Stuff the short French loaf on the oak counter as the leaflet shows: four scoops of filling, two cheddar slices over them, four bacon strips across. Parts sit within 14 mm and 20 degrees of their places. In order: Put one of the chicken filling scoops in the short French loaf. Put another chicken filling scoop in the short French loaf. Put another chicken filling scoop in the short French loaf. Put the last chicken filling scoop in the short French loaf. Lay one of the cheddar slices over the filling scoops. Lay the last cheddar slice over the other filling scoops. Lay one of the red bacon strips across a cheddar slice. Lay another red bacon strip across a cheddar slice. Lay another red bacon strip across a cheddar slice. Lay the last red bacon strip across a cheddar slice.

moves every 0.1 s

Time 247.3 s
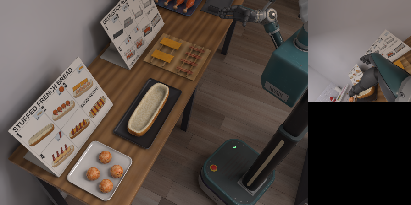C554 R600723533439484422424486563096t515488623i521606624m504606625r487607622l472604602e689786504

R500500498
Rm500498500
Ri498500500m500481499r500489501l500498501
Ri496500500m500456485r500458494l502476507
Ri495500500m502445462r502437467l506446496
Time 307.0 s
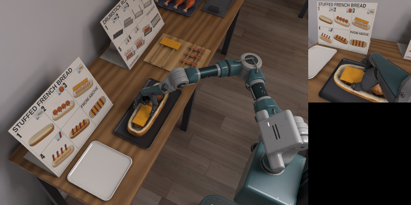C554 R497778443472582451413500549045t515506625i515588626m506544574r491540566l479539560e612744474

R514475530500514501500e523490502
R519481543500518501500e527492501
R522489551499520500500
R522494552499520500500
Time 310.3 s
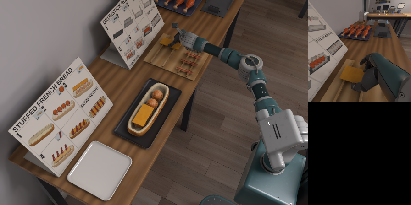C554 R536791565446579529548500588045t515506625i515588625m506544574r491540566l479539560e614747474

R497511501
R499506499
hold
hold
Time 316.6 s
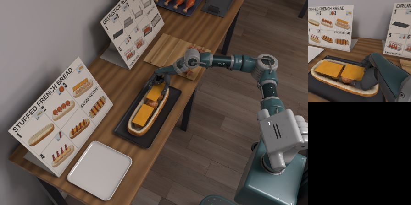C554 R512779471470579447412499548031t515515625i515579626m506544571r490541563l479539557e630745474

R495511489500499500500i500498500
R496514491500499500500t500502500m500500501
R498511494500499500500r500500501l500500501
R500506497t500501500
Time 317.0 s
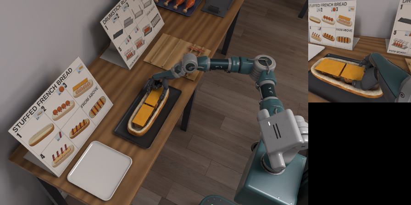C554 R510784468471579446411499546031t515515625i515579626m506544571r490541563l479539557e628747474

Rm500500501
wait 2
Rt500501500i500499500
Rt500501500i500499500
R500498498t500499500i500501500
R500497498t500498500i500502500
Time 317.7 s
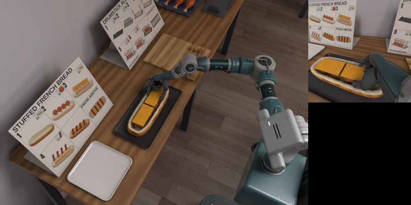C554 R510785468471579446411499546032t515514625i515579626m506544572r490541564l478539558e628747474

Rt500497500i500503500
Rt500497500i500503500
Rt500496500i500504500
Rm500500501r500500501l500500501
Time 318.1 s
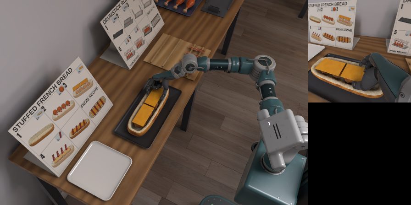C554 R510784467471579446411499546037t515511625i515583626m506544572r490541564l478539558e628747474

R501498499t500503500i500497500m500500502r500500502
R501492499t500509500i500491500
R503486501t500510500i500489500l501500501
R507483504500504500500t500501500i500499500
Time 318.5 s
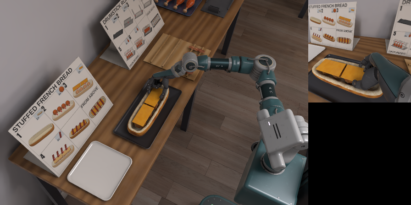C554 R510782468471579446411500546028t515517625i515576626m506543574r490541566l478539559e629746474

R512483508500509500500t501504499i501494499m500500499r500500499l501500500
R517485512500514500500t500501500i500496500m500500501r499500500
R520489515500518500500t500504500m500500501
R522493516500520500500t500501500i500499500m500500501
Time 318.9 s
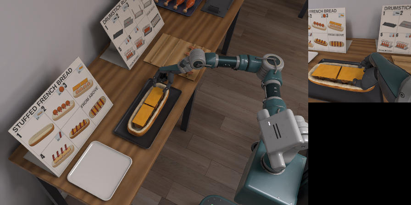C554 R517776473462579452421500562024t515519625i515572626m506543575r490540566l479539559e637744473

R522495516500520500500t500507499i500493499m500500498r500500499l500500499
R522497516500520501500t500502500i500499500m500500499r501500500l500500501
R522498516500520501500i500501500l500500501
R522499517500520500500t500499500m500500501r500500501l500500501
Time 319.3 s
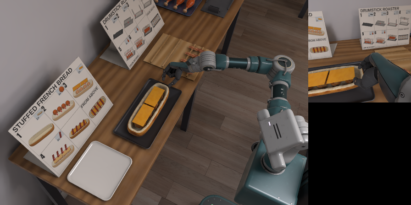C554 R525774481449578465443499582019t515523625i515570625m506543573r490540566l479539560e647743471

R521498517500520500500
R521499516500520500500
R522500516500520500500
R522500516500520500500
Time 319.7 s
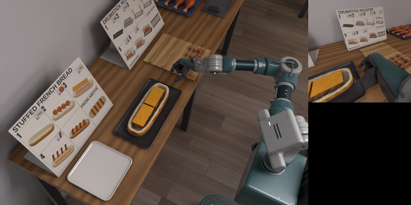C554 R534774489440578481468499595020t515522624i515571625m506543574r490540566l479539560e654743468

R522500516500520501500
R521501516500520501500
R521502516500520500500
R520503516500519500500
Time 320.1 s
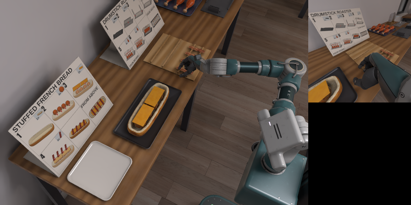C554 R543775497436577499497499600020t515522624i515571625m506543574r490540566l479539560e657743467

R520504516500519500500
R521505516500520500500
R520506516500521500500
R519508515500520500500
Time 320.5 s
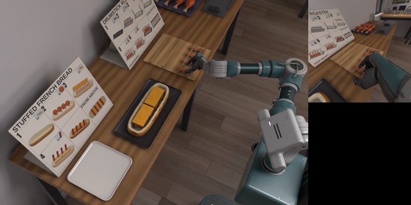C554 R552777505438577517525500597020t515522624i515571625m506543574r490540566l479539560e658743466

R517510514501519500500
R515512512501515500500
R512512510500511500500
R509509506500506500500
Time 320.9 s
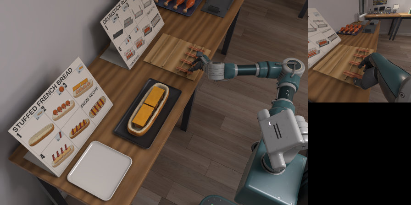C554 R558782511443576530546500589020t515522624i515571625m506543574r490540566l479539560e656744467

R505506502
hold
hold
R500499499
hold
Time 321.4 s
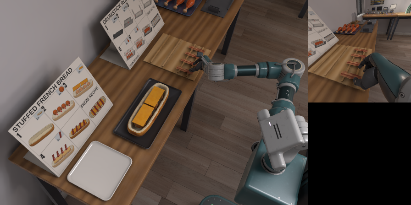C554 R560784512444577531548499588020t515522624i515571625m506543574r490540566l479539560e657744467

R500500499
R496502501
R491507503
R485514506
